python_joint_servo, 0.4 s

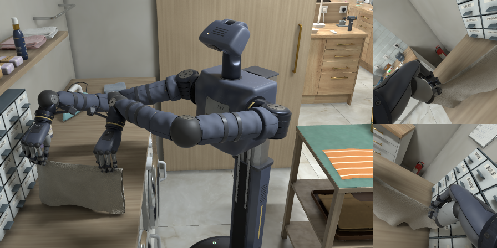R joints 71 37 -45 65 77 -72 -23, 704 -251 1102, 10 7 -99, 75 65 12, 0, tips 16 32 123, 21 46 124, 5 46 125, -12 47 122, -28 49 109. L joints 99 -6 -93 78 60 -109 115, 554 -75 1101, 10 7 -99, -80 -59 -12, 0, tips 16 -31 123, 21 -47 124, 5 -45 124, -12 -47 121, -27 -49 109. Torso joints 745. Base. Camera 939 877 1774, -55 -70 -45, -79 62 -1
right.servo_j([1.247, 0.639, -0.777, 1.141, 1.345, -1.257, -0.408])
right.gripper.move(0.000)
right.move_thumb(0.016, 0.032, 0.123)
right.move_index(0.021, 0.046, 0.124)
right.move_middle(0.005, 0.046, 0.125)
right.move_ring(-0.012, 0.047, 0.122)
right.move_little(-0.028, 0.049, 0.109)
left.servo_j([1.719, -0.109, -1.629, 1.368, 1.050, -1.895, 2.001])
left.gripper.move(0.000)
left.move_thumb(0.016, -0.031, 0.123)
left.move_index(0.021, -0.047, 0.124)
left.move_middle(0.005, -0.045, 0.124)
left.move_ring(-0.012, -0.047, 0.121)
left.move_little(-0.027, -0.049, 0.109)
torso.move(0.745)
base.move(0.000, 0.000, 0.000)

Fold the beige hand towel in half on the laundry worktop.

right.servo_j([1.195, 0.741, -0.765, 1.405, 1.145, -1.169, 0.024])
right.gripper.move(0.001)
right.move_thumb(0.020, 0.069, 0.105)
right.move_index(0.018, 0.026, 0.113)
right.move_middle(0.005, 0.036, 0.119)
left.servo_j([1.774, 0.041, -1.656, 1.470, 0.936, -1.702, 1.761])
left.move_thumb(0.020, -0.070, 0.104)
left.move_index(0.018, -0.026, 0.113)
left.move_middle(0.005, -0.036, 0.118)
left.move_ring(-0.012, -0.047, 0.122)
torso.move(0.744)
